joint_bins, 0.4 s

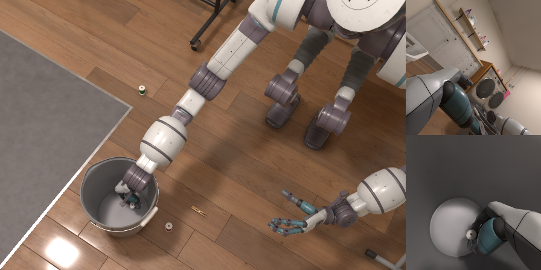R joints 65 18 -9 59 9 -78 97, 782 -397 63, 5 43 -90, -10 -90 -43, 11, tips 22 41 153, 30 74 155, 6 71 154. L joints 35 41 -31 99 3 36 100, 587 105 348, 12 -99 0, -95 -12 -30, 119, tips 21 13 152, 30 -130 154, 6 -130 154. Torso joints 74. Camera 1238 42 1913, -42 -18 -89, -52 85 8

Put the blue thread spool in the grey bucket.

128 128 128 127 128 129 128 32 127 125 128 128 131 128 128 131 128 128 128 128 128 128 128 128 255 128 128 128 128 128 128 128 128 128 128
